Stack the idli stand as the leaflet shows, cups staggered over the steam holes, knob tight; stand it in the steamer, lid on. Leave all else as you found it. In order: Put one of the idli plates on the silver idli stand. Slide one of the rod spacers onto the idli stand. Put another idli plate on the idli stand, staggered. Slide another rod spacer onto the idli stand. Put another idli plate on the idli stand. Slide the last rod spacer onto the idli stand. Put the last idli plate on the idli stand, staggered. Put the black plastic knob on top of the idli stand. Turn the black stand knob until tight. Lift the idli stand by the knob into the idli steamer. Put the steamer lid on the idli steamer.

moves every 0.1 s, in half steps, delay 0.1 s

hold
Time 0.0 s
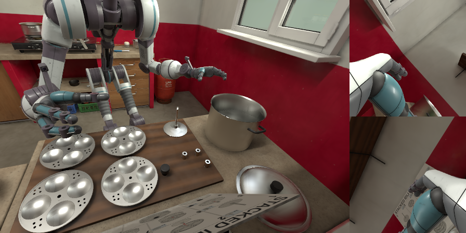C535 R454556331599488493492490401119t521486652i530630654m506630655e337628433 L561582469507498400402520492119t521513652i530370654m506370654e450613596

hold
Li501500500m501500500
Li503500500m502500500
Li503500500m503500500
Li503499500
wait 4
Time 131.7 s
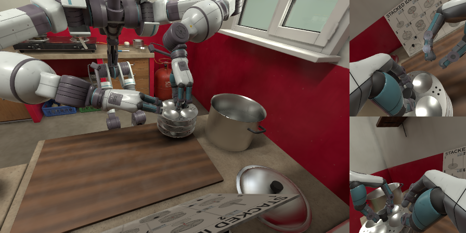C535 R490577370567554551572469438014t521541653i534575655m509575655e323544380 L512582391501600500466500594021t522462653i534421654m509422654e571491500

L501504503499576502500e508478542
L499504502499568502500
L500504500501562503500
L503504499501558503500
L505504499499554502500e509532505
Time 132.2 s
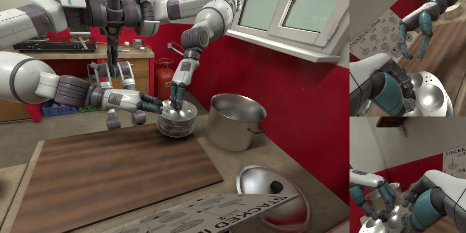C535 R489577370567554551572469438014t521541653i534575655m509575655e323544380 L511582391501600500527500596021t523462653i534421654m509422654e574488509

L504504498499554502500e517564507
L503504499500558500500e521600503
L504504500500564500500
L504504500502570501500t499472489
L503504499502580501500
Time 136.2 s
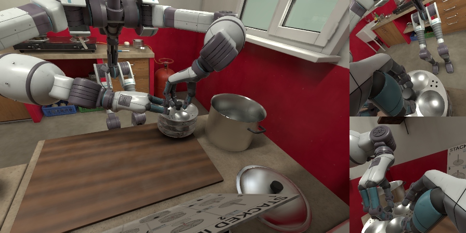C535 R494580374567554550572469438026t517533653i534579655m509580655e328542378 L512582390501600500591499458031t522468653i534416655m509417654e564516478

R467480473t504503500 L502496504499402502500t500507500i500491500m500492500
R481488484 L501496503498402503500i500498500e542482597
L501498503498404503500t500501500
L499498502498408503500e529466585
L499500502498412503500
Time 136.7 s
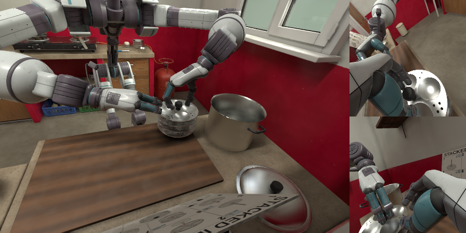C535 R488576370567554550572469438023t521536653i534579655m509580655e322543381 L512582390501600501593498538049t521476653i533407655m509407654e574513499

L497496501496420502500e512452554
L497496501496430502500
L496496502496438502500e502448529
L499500502498440503500
L497498501499440502500e500480512
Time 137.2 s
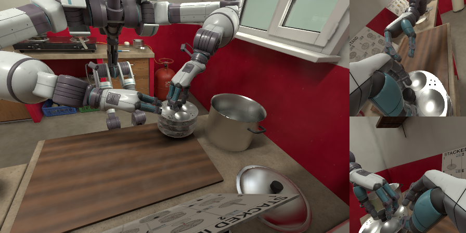C535 R488576370567554550572469438023t521536653i534579655m509580655e322544381 L512582390500600500553500585049t521476653i533407655m509407654e577502510

L497502501500442500500e505518508
L499500502498448499500e509538505
L500498500498468499500
hold
hold
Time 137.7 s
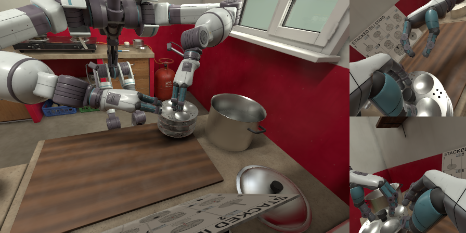C535 R488576370567554550572469438023t521536653i534579655m509580655e322544381 L512582390500600500516500599049t521476653i533407655m509407654e577504512

hold
Lt500497500i500502500m500502500
Lt500495500i500505500m500505500
hold
Lt500495499i500502500m500502500
Lt500501500
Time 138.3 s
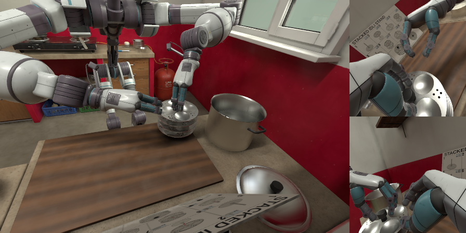C535 R488576370567554550572469438023t521536653i534579655m509580655e322544381 L512582390500600500516500599041t521472653i533411655m509411654e577504512

Lt500497500i500502500m500502500
Lt501490498i500506499m500506499
Lt500499500i500502500m500502500
Lt500499500i500503500m500503500
Lt499503501i500503501m500504501
Li500504500
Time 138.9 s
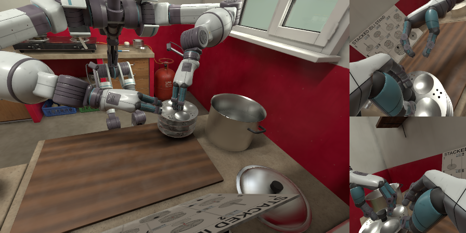C535 R488576370567554550572469438023t521536653i534579655m509580655e322544381 L512582390500600500516500599032t522468653i533416654m509416654e577504512

Lt500502500i500505500m500505500
Lt500501500i500506500m500506500
Lm500506500
Lt500496499i500502499m500502499
Lt501484497i499506498m500506497
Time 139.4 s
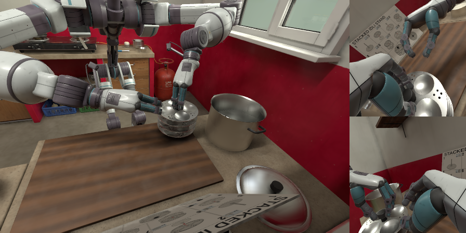C535 R488576370567554550572469438023t521536653i534579655m509580655e322544381 L512582390500600500516500599027t521470653i533422655m509423655e577504512

Lt502474493i498512496m499511495
Lt503470491i498515495m499514494
Lt503472491
Lt503471490i498517494m499516493
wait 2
R483494506 L500476500500496500500
R466488510 L499450502500494500500
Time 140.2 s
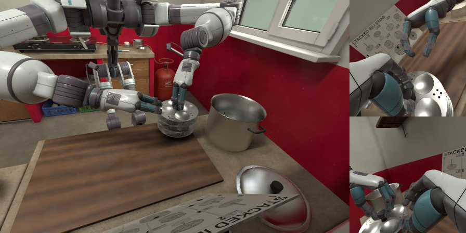C535 R488576370567554551572469438023t521536653i534579655m509580655e322544381 L512582390500600500516500599021t521464653i534422654m509424654e577504512

R452482514 L497414501498492499500
R450480517 L496388502498490499500
R449482516 L497376501500488500500e494446510
R451484515 L500378500500488500500e492444509
R455484513 L504382500500486500500e489442507
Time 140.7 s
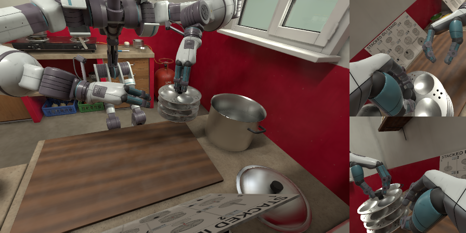C535 R477572373567554550571469437023t521536653i534579655m509580655e312541385 L512560391500600499507501600021t521464653i534423654m509424654e577496514

R462488513 L513388501500480500500e489446510
R476490509 L542408499500476500500e493458517
L575434498500474500500e499478525
L602466497502476501500e505498531
L613484497500478500500e507506532
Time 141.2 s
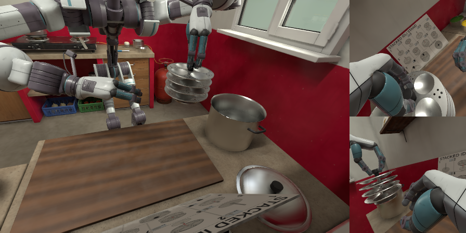C535 R470570375568554550571469437023t521536653i534579655m509580655e304539390 L522539390500600499488501599021t521464653i534423654m509424654e575486518

L613494497500482500500e508510530
L610492498500482500500e507510527
L608492499501484498500e506510522
L608496499499484497500i497517494m500514494e505510519
L606496498499484497500e504508516
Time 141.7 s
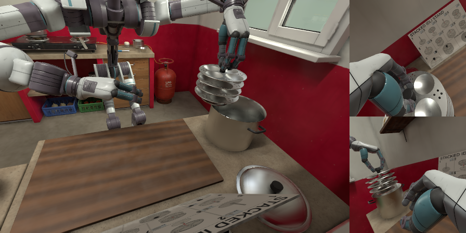C535 R470570375567554551572469438023t521536653i534579655m509580655e305539390 L550538389500600500473500596021t521464653i534423654m509424654e577489525

L600494496498484499500e503506511
L580500498e502506508
L554504499500494500500
L525502501
hold
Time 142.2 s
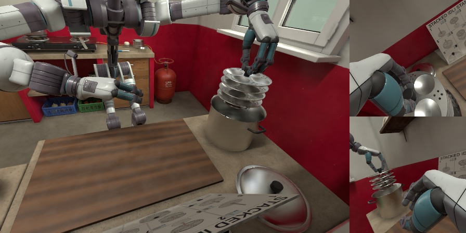C535 R471570375567554551572469438023t521536653i534579655m509580655e305539389 L571540388499600500464500593021t521465653i534423654m510424654e578491528

L497492501
hold
hold
hold
hold
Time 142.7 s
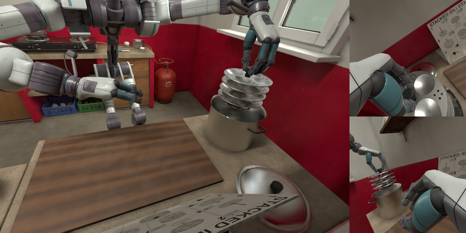C535 R471570375567554551572469438023t521536653i534579655m509580655e305539390 L571540388500600500464500593021t521465653i534423654m510424654e578491528

R497498501 L496492502
hold
hold
Lt504470490
hold
hold
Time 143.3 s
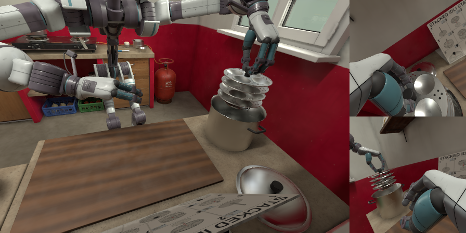C535 R470570375567554551572469438023t521536653i534579655m509580655e305539390 L571540388500600500464500593021t522465653i534423654m510424654e578491528

hold
hold
L497516501
L499544502
L499576502e506528501
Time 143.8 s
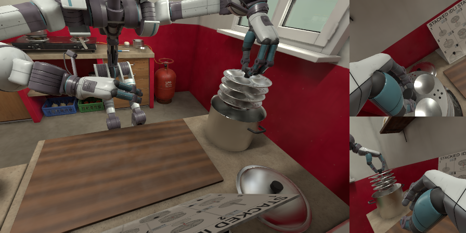C535 R470570375567554551572469438023t521536653i534579655m509580655e305539390 L571542388500600500464500593021t522465653i534423654m510424654e578491528

L502592501e506530501
L500604500e506534501
L497606501e506540494
L497600501e505536496
L500584500498500499500e504532493
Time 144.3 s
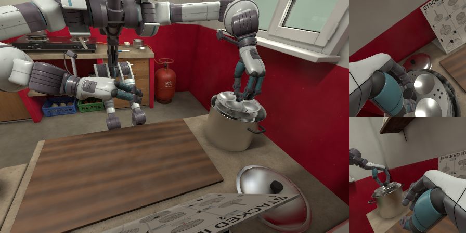C535 R470570375567554551572469438023t521536653i534579655m509580655e305539390 L571568388500600500464500593021t522465653i534423654m510424654e580500527

L499564502e503524495
L499542502e501516498
L497524501e500508496
L499516502e500506496
L499506502e500506500
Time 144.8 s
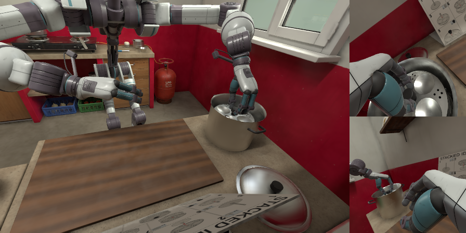C535 R470570375567554551572469438023t521536653i534579655m509580655e305539390 L571583388500600500464500593021t522465653i534423654m510424654e580506526

hold
hold
hold
hold
L497500501t501484496i498509498m499507498
Lt501500500i500501500m500501500
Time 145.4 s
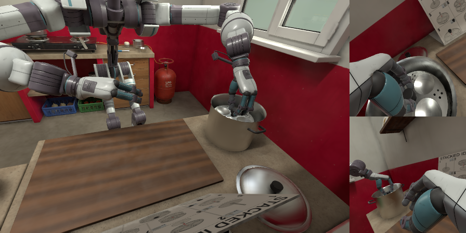C535 R470570375567554551572469438023t521536653i534579655m509580655e305539390 L571584388500600500464500593021t522465653i534423655m510424654e580507526

L499500502t500501500i500499500m500499500
hold
Lt500500499i500499499m500499499
Lt500501500
Lt500503500i500498500m500497500
L500500500i499498500
Lt500504500i499495500m500494500
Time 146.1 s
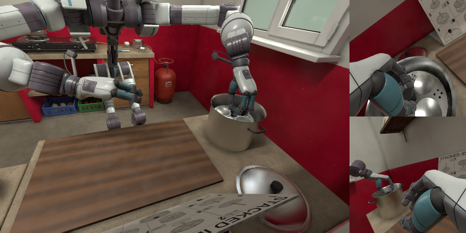C535 R470570375567554551572469438023t521536653i534579655m509580655e305539390 L571584388500600499464501593027t522468653i535419654m509422654e580507526

Lt500502500m500494500
Lt499500500
hold
L500486500t499502500i500497500m500496500
L500460500t500506500i500493500m500493500e500482504
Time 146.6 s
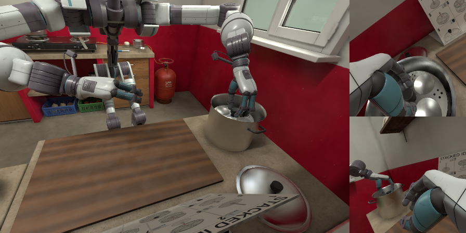C535 R470570375567554551572469438023t521536653i534579655m509580655e305539390 L571584388500600500464500593036t522470653i534415654m509414654e580507526

L501434498500498500500e497470505
L502418492497494501500e496466502
L507428476495486504500t500501500i500499500m499500500
L512454456491474507500
L518482441488466509500
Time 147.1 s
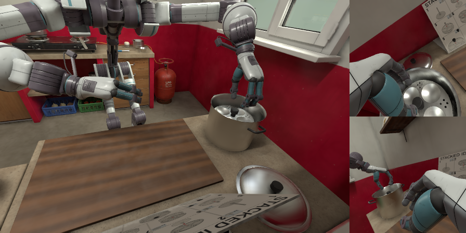C535 R470570375567554551572469438023t521536653i534579655m509580655e305539390 L572569386499600497460502591048t521476653i534408654m509408655e580501526

L520494435485464510500
L520496435483464509500e491504448
L518498438484462507500e489502447
L518502438484462507500e489506445
L518510438486462508500e485512440
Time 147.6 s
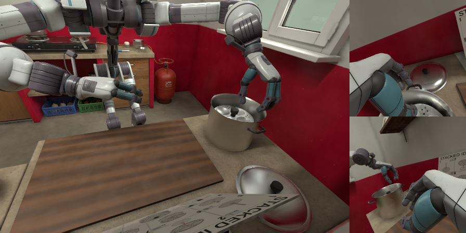C535 R470570375567554551572469438023t521536653i534579655m509580655e305539390 L576566371493599485434507574047t521476653i534408654m509408654e578502514

L519518437486462508500e485518440
L518524434484462507500e481516438
L517532436484462507500
L517536436484462507500
L516552437484462507500
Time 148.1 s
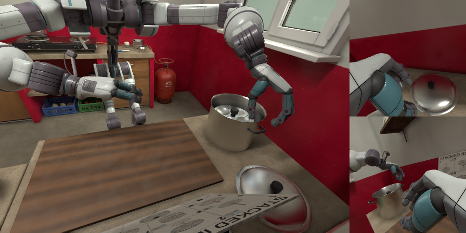C535 R470570375567554550572469438023t521536653i534579655m509580655e305539390 L580570354493595470413509548047t521476653i534408654m509408654e573505498

L517562436484462507500
L517570436484462507500e464548423
L517574436484462507500e457548419
L516576437484462507500e451552418
L515570439484462507500e446554419
